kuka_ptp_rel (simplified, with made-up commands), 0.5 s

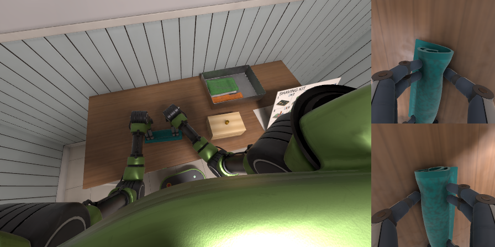R joints -25 2 97 -12 -80 -146, 439 -56 26, -30 5 -95, -94 15 30, 45, tips 0 -30 145, 12 31 146, -12 31 146. L joints -17 3 97 -5 -77 -168, 463 106 26, -30 3 -95, 95 -8 -30, 36, tips 0 26 144, 12 -27 146, -12 -27 146. Torso joints 726. Base. Camera 92 -19 860, 41 -13 -90, -31 -95 0

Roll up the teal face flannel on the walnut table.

R: PTP_REL {A1 -0.61, A2 -0.76, A3 0.48, A4 -0.76, A5 0.98, A6 0.78}
R: GRIP(22.9)
R: SET_thumb({thumb_x 0.0, thumb_y 7.6, thumb_z -1.4})
R: SET_index({index_x 0.0, index_y -7.5, index_z -0.6})
R: SET_middle({middle_x 0.0, middle_y -7.5, middle_z -0.6})
L: PTP_REL {A1 -0.13, A2 -0.58, A3 0.37, A4 -0.17, A5 0.70, A6 0.16}
L: GRIP(19.9)
L: SET_thumb({thumb_x 0.0, thumb_y -6.1, thumb_z -0.3})
L: SET_index({index_x 0.0, index_y 6.0, index_z -0.8})
L: SET_middle({middle_x 0.0, middle_y 5.8, middle_z -0.8})
